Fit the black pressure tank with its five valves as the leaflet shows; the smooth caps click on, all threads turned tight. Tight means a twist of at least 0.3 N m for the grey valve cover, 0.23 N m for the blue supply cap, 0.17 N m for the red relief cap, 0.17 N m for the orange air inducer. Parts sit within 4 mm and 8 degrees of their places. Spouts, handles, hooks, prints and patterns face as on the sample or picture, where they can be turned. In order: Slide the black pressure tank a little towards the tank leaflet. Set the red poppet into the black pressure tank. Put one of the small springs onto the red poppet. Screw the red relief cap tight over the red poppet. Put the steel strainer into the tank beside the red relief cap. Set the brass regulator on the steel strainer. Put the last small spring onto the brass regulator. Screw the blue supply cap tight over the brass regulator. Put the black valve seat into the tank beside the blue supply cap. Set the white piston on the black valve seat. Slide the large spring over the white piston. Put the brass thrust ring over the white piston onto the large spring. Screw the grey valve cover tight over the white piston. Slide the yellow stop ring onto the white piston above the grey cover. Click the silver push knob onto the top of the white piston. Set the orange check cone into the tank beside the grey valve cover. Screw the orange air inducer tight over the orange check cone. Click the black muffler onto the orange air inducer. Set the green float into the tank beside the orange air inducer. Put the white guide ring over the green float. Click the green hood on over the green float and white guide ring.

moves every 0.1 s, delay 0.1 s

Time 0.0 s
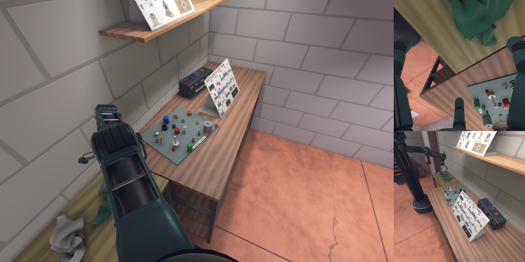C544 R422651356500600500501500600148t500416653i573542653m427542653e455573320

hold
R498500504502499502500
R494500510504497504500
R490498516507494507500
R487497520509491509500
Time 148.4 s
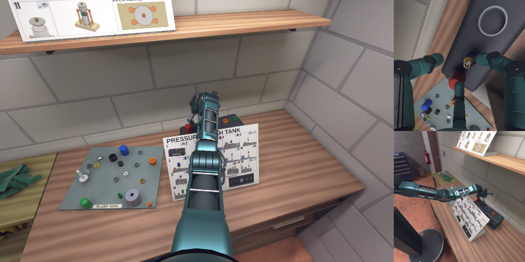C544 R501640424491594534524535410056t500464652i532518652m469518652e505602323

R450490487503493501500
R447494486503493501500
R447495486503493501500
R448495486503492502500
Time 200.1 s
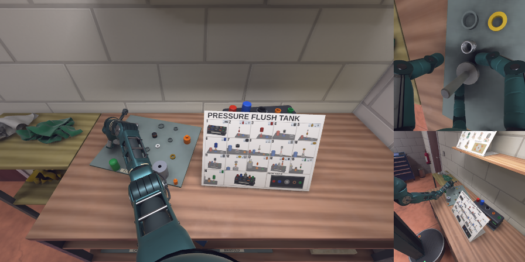C544 R403651399463586534564550442056t500464653i532518652m468518653e466612310

Ri490494500m510494500
Rt500503499i496498499m505497499
Rt500502498i494497497m506496497
hold
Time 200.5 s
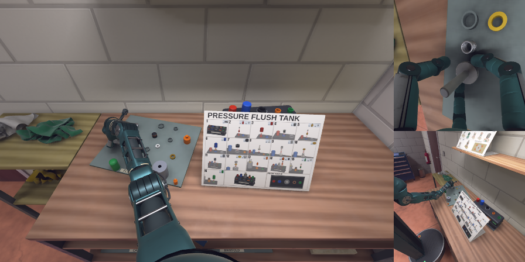C544 R403651399463586534564550442040t500475652i526515653m474515653e466611310

hold
R501498500
R506489501
R514479501500501500500
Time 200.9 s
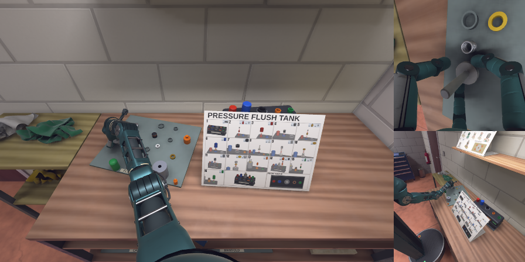C544 R403651399463586534564550442038t500476651i525515652m475514652e466612310

R527471502500503500500
R539468503500505500500
R547469504500506500500
R549471504500506500500
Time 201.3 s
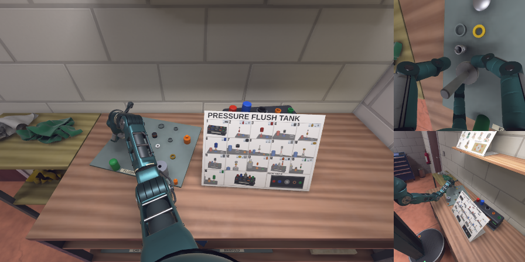C544 R414640400464586536561551439038t500476651i525515652m475514652e471615310

R550473504499506500500
R550473504499506500500
R551474504500506499500
R552475505500507499500
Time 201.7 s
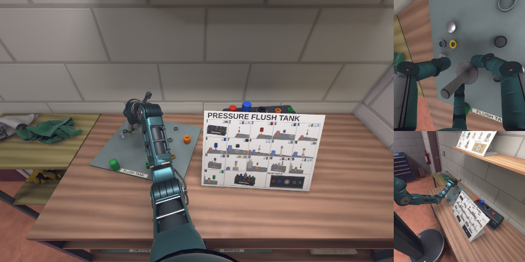C544 R435628401467586538556551434038t500476651i525515652m475514652e480618311

R551477505499507500500
R552478505500507500500
R553478504500508500500
R553479504500508500500
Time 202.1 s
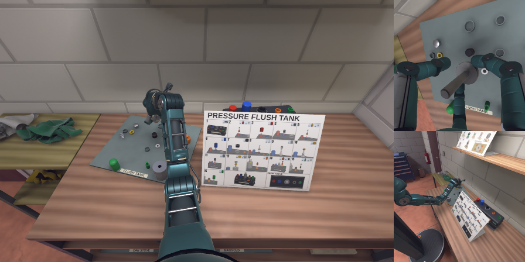C544 R460617403472586542548551428038t500476651i525515652m475514652e492616315

R553480505500508500500
R553482505499508500500
R554482505499508499500
R554484504500508499500
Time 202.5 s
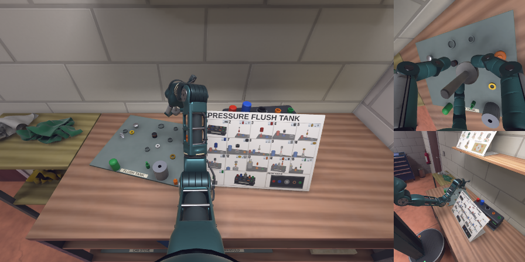C544 R480610405476586545540551423038t500476651i525515652m475514652e500613317

R555485504500508500500
R555487505500508500500
R555488505500508500500
R555489505500509500500
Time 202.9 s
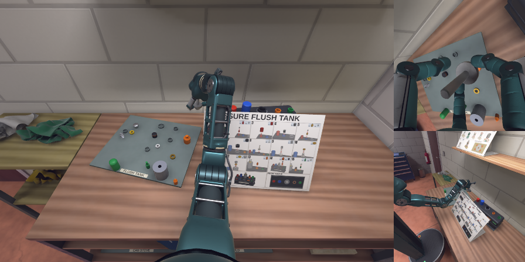C544 R503603407482586547531550419038t500476651i525515652m475514652e511609319

R556490505500509500500
R556492505500508499500
R556493504500508499500
R557494505500508500500
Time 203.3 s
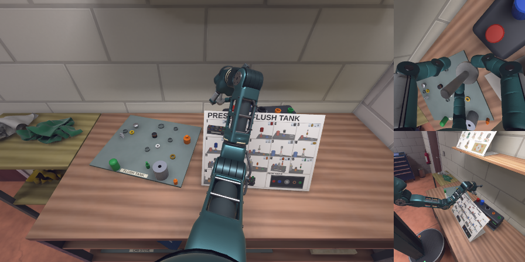C544 R527599409488587548521550416038t500476651i525515652m475514652e522603320

R557496505500508500500
R556497505501507500500
R556501504501507499500
R556506504500507499500
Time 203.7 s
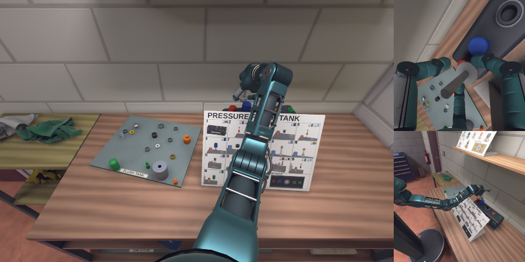C544 R551598410493587549511550414038t500476651i525515652m475514652e534595319

R550515504500506500500
R543524504500505500500
R528528503
R513526501501502499500
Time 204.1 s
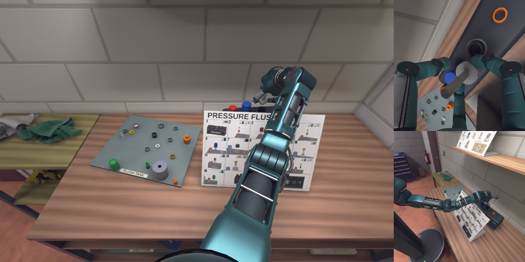C544 R572604412497587549504550413038t500476651i525515652m475514652e542588317

R503516500
R500506500
hold
hold
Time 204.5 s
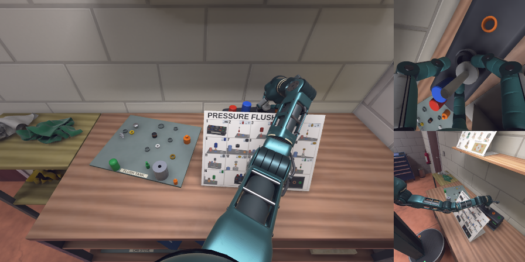C544 R576611412498586550503550414038t500476651i525515652m475514652e543590315

hold
hold
hold
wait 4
R499502508
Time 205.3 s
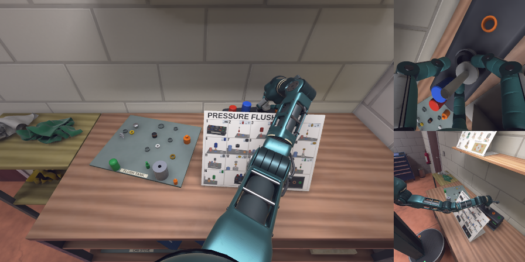C544 R576611412498586550503550414038t500476651i525515652m475514652e543590315

R498505515
R497507514
R499509508
R500510504
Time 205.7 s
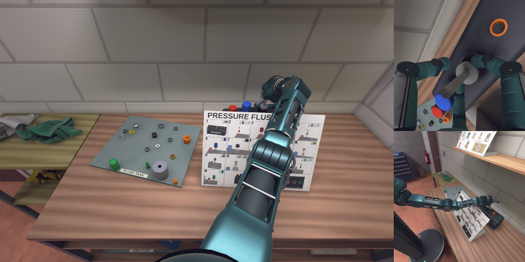C544 R575613417498587550503550414038t500476651i525515652m475514652e543585317

R500510501
R500507500
hold
hold
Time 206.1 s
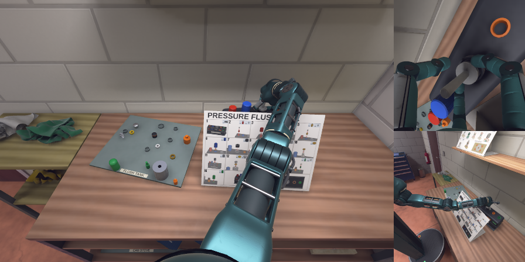C544 R575617418498586550503550414038t500476651i525515652m475514652e542585318

hold
hold
hold
hold
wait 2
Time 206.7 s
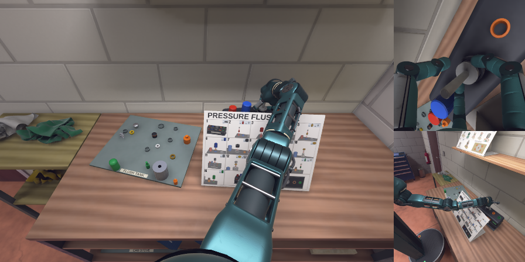C544 R575617418498586550503550414038t500476651i525515652m475514652e542585318

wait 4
Rt500498500i496498498m504498498
R500499500500501500500t500494501i500500499m499500499
Rt500490501i504503500m495503500
R499500500t500491502i505503501m495503501
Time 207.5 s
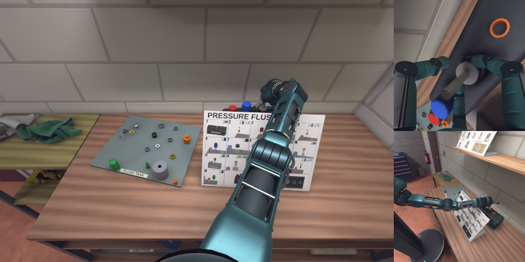C544 R576617417499586550502550414042t500472651i526515652m474515652e542585318

Rt500494501i505503501m495503501
R499500500500501500500i503501500m498501500
R500497500
R500487500
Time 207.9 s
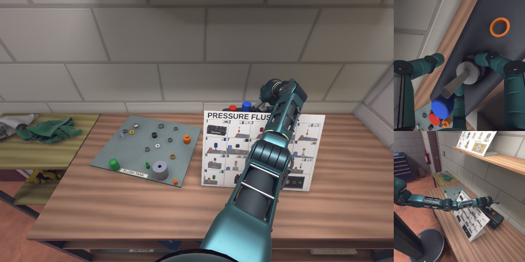C544 R575616418499586550501550414055t500465653i531518652m469518653e542586318

R500474500
R500462500
R499457499
R493462499
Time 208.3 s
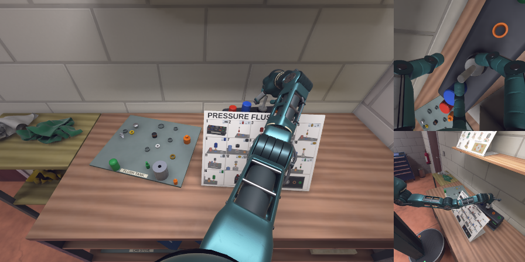C544 R575602417499586550501550414055t500464653i531518652m469518652e543579319

R484473499
R469488498500498500500
R455497496500496500500
R446505495500495500500
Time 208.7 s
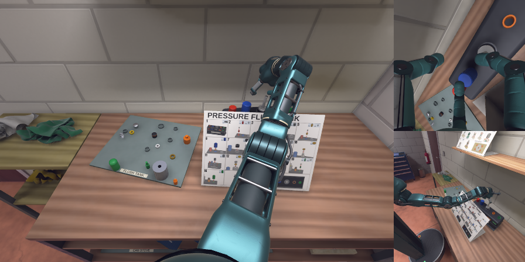C544 R566595417499586551503551414055t500464653i531518652m469518652e540581320

R444507495500494500500
R445509495500494500500
R445510495500494500500
R445511495500494501500
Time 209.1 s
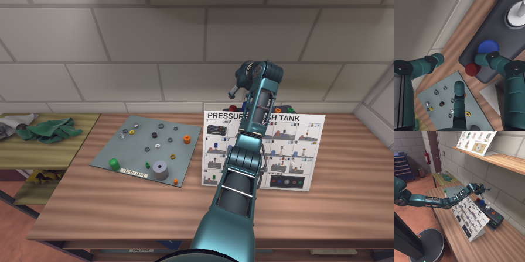C544 R543598415495586551510551415055t500464653i531518652m469518652e529595321

R445512495500494501500
R445512495500494500500
R445513495500494500500
R445513495500493500500
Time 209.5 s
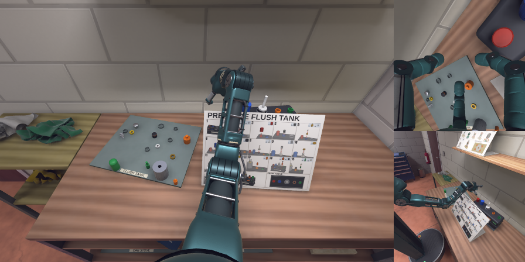C544 R519603413490586550517551416055t500464653i531518652m469518652e518604320

R446514495500493500500
R446515495500493501500
R446516495500494501500
R447516495500494500500
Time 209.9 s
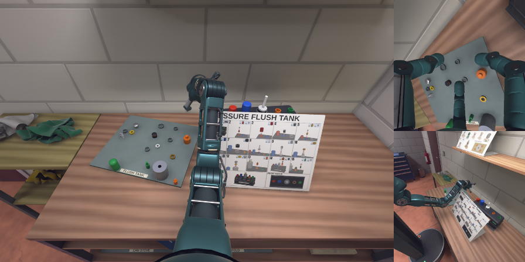C544 R496609411485586549525552418055t500464653i531518652m469518652e506611318

R446516495500493500500
R447516496501493500500
R447518495500493501500
R447519495500494501500
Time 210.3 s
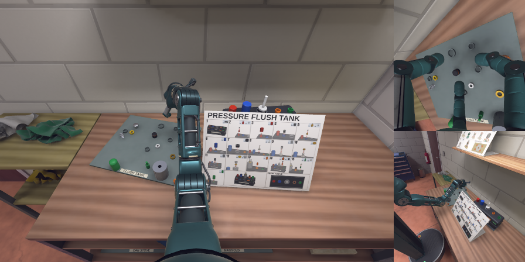C544 R473616409481585548533552421055t500464653i531518652m469518652e495615315

R447519495500494500500
R447519495501494500500
R448520495501494500500
R448521495500494501500
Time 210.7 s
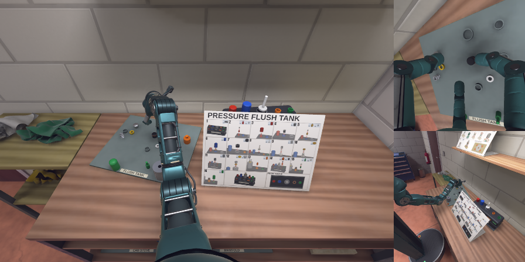C544 R448626407476585546540552425055t500464653i531518652m469518652e483618311

R448520495500494501500
R449521495501494500500
R449522495501494500500
R450524496501495501500
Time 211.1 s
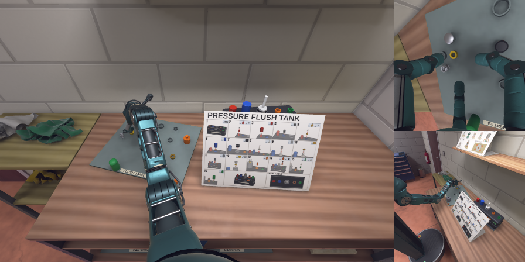C544 R429634405472585544546552428055t500464653i531518652m469518652e476618310

R454525496500496501500
R465524496500497500500
R478520497501498500500
R490512499
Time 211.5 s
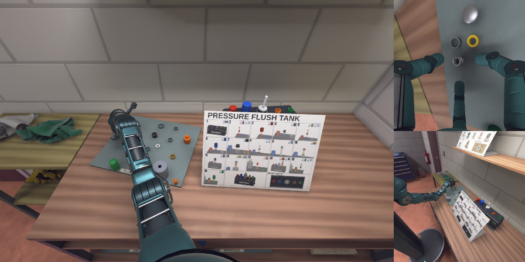C544 R412644404470585543550552431055t500464653i531518652m469518652e468614309

hold
hold
hold
R495505507t500503500i498499500m502499500
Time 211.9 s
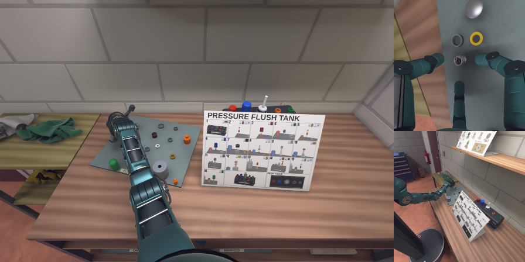C544 R410646404469585543550553431055t500464653i531518652m469518652e467614309

R490511513t500505500i496498500m504498500
R489514513t500505500
R493513509t500504500i496498500m504498500
R497508504i497498500m503498500
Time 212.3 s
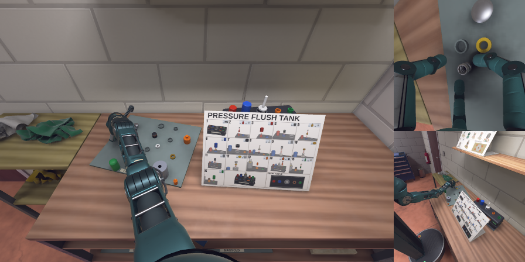C544 R407650408469585543550553431046t500469652i528516652m473516652e464607312

R499502501t500504499i496498499m504498499
Rt500501500i499500500m501499500
Rt500502500i498499500m502499500
Ri499500501
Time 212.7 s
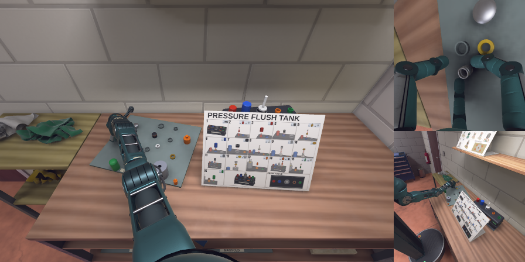C544 R406652409469585543550553431040t500472652i525514652m476514652e463604314

R500500500499500500500t500507500i494497500m506497500
Rt500512500i491495500m510494500
Rt500512500i490494500m510494500
Rt500505500i491495500m509495500
Rt500502500i499500500m501500500
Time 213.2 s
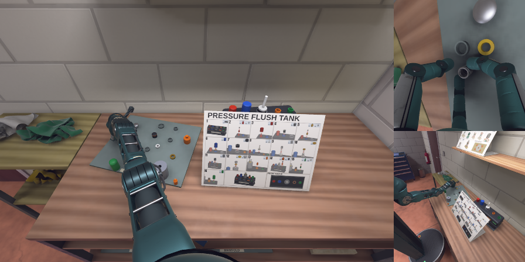C544 R406652409469585543550553431021t500483652i518510652m484509652e463604314

Rt500502498i496498497m504498497
Rt500504498i494496496m507496496
Rm507496496
Rt500502499
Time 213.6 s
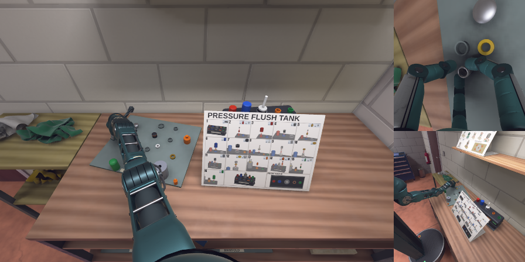C544 R406652409469585543550553431016t500487651i516509652m485509652e463604314

R501498500
R503489500
R508478500
R522470501500501500500
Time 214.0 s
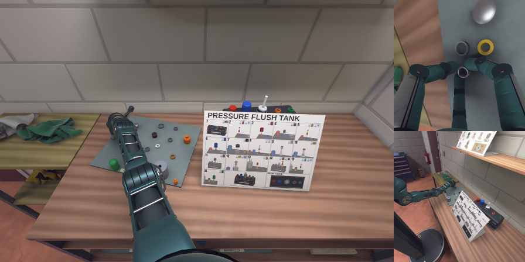C544 R407650409469585543550553431015t500489650i516509652m485508652e464604314

R535467501500503500500
R544469501500504500500
R548473501500504500500
R550476501500504500500
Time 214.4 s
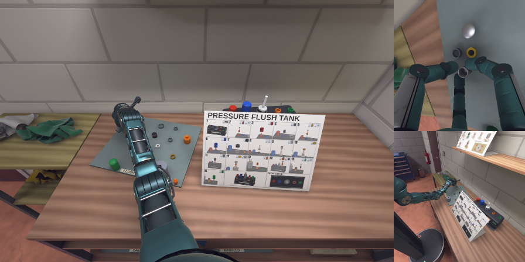C544 R419637409471585544547553429015t500489650i516509652m485508652e470612312

R550477501500505500500
R550479501500505500500
R551479502500505500500
R551480501499505500500
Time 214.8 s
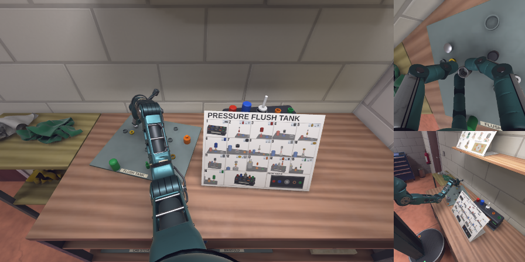C544 R441627409473585546542553427015t500489650i516509652m485508652e480616312

R551480502499506500500
R551481502500506500500
R551481501500506500500
R552481501500506500500
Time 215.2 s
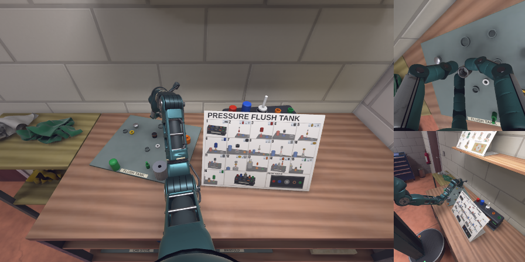C544 R462619410477585548536553423015t500489650i516509652m485508652e489616314

R552482501500506500500
R552483501499506499500
R552483501499506499500
R552483502500506500500
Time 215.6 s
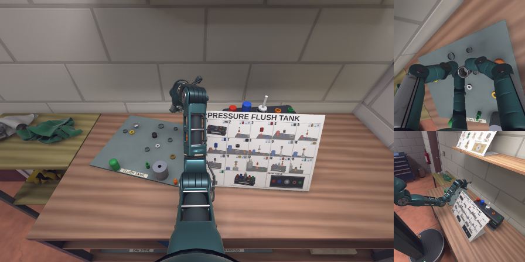C544 R484611410481585550529553420015t500489650i516509652m485508652e499614317

R553485502500507500500
R553485501500507500500
R552486501500506500500
R553486501500506499500
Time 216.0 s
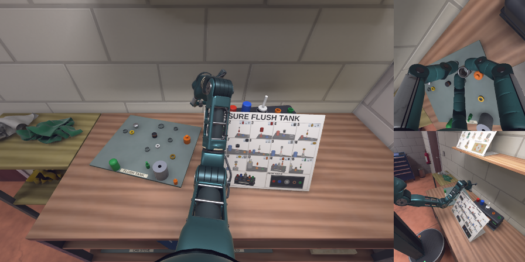C544 R510604410487585551520553418015t500489650i516509652m485508652e513608319

R553487501500507499500
R553486501500507500500
R553487501500506500500
R553488501500506500500
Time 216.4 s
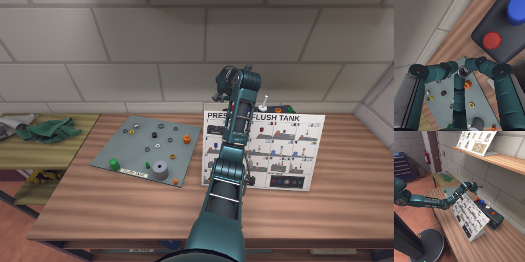C544 R529599411491585552514553416015t500489650i516509652m485508652e522604319

R554489501500506500500
R554489502500506500500
R554490502500506500500
R552493501501505499500
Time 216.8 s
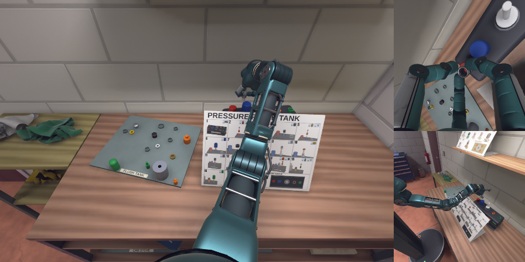C544 R552594411495585552506552415015t500489650i516509652m485508652e533595319

R550496500501505499500
R540502500500504500500
R526506501500503500500
R512506501
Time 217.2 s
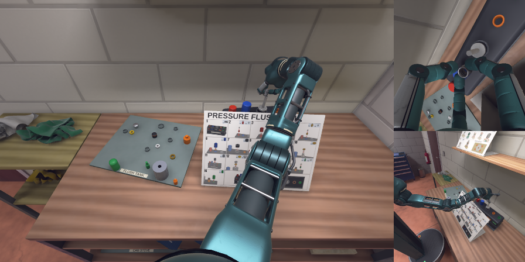C544 R573593411499585553501553415015t500489650i516509652m485508652e543586317

hold
hold
hold
hold
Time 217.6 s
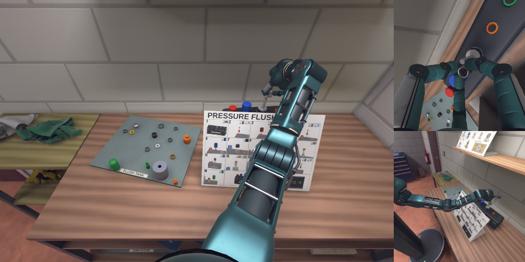C544 R576594411500585553500553415015t500489650i516509652m485508652e544585317

R500500500
hold
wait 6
R499503507
R498506514
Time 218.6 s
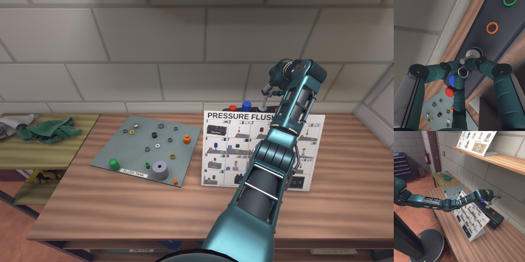C544 R576594411500585553500553415015t500489650i516509652m485508652e544585317

R498508513
R499510508
R500515503
R500520500
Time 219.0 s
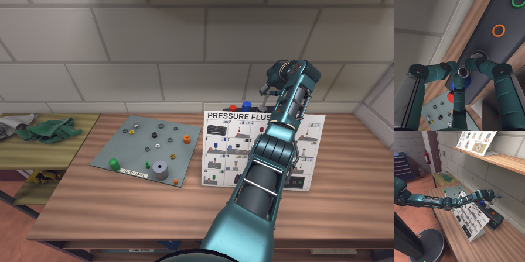C544 R575598416500585553500553415015t500489650i516509652m485508652e543581318

R500525499
R500527500
R500524500
R500519500
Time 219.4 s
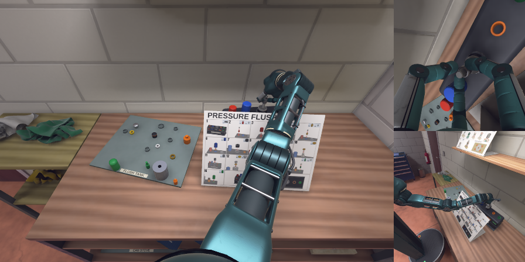C544 R575607416500585553500553415015t500489650i516509652m485508652e542587317

R500510500
hold
hold
hold
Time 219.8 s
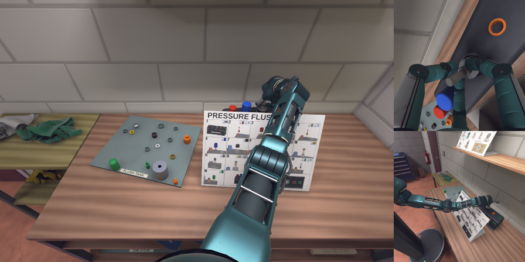C544 R575612416500585553500553415015t500489650i516509652m485508652e542590317

hold
hold
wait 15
Rt500496501i497498498m503499498
R500501500500501499500t500489502i503502500m496502500
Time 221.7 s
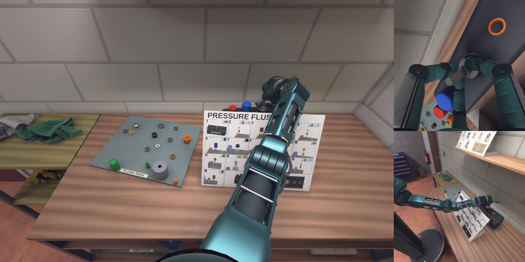C544 R575612416500585553500553415015t500489650i516509652m485509652e542590317

Rt500484502i508504500m491505500
R499500500500501500500i508505501m491505501
Rm493504501
R500499500
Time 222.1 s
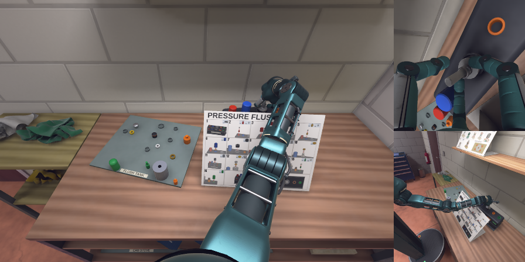C544 R575612416501585553499553415037t500473652i523513652m477513652e541591316

R500498500
R500487500500501500500
R500474500
R499463500
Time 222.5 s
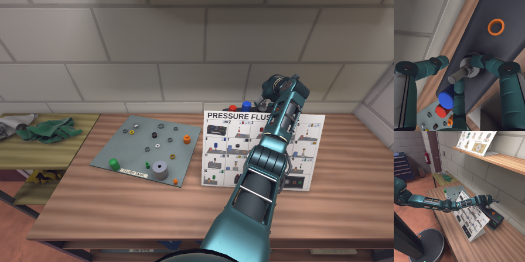C544 R575609416501585553498553415040t500472652i525514653m475514653e541590317

R495459499500499500500
R482464498499497500500
R468474496499495500500
R454485494499493500500
